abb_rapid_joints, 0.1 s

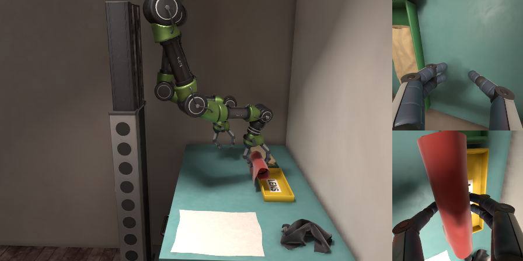R joints -25 12 72 10 -104 26, 493 -28 902, 31 0 -95, 95 -1 31, 54, tips 0 -42 145, 12 28 146, -12 30 147. L joints 0 -15 100 0 -111 0, 345 222 894, 24 0 -97, -97 0 -24, 39, tips 0 29 145, 12 -27 147, -12 -28 147. Torso joints 828. Base. Camera 266 -1498 1491, -5 96 -28, 100 5 -1
T_ROB_R: MoveAbsJ [-24.9,12.1,71.7,9.8,-103.6,25.8], vmax, fine, tool0;
T_ROB_R: g_MoveTo 53.6;
T_ROB_R: Set_thumb [0.0,-41.9,144.9];
T_ROB_R: Set_index [11.5,28.0,146.4];
T_ROB_R: Set_middle [-11.5,29.6,146.6];
T_ROB_L: MoveAbsJ [0.2,-14.8,99.5,-0.1,-110.7,-0.4], vmax, fine, tool0;
T_ROB_L: g_MoveTo 38.9;
T_ROB_L: Set_thumb [0.0,28.5,145.2];
T_ROB_L: Set_index [11.5,-27.4,146.5];
T_ROB_L: Set_middle [-11.5,-27.5,146.8];
Set_torso [828.1];
Set_base [0.0,0.0,0.0];

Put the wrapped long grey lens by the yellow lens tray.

T_ROB_R: MoveAbsJ [-20.7,17.2,65.2,9.1,-105.3,21.6], vmax, fine, tool0;
T_ROB_R: g_MoveTo 38.6;
T_ROB_R: Set_thumb [0.0,-15.6,139.5];
T_ROB_R: Set_index [11.5,9.9,141.2];
T_ROB_R: Set_middle [-11.5,9.8,141.2];
T_ROB_L: MoveAbsJ [0.2,-14.9,99.6,-0.1,-110.7,-0.4], vmax, fine, tool0;
T_ROB_L: g_MoveTo 38.7;
T_ROB_L: Set_thumb [0.0,28.3,145.1];
T_ROB_L: Set_index [11.5,-27.7,146.3];
Set_base [0.0,-0.1,0.0];
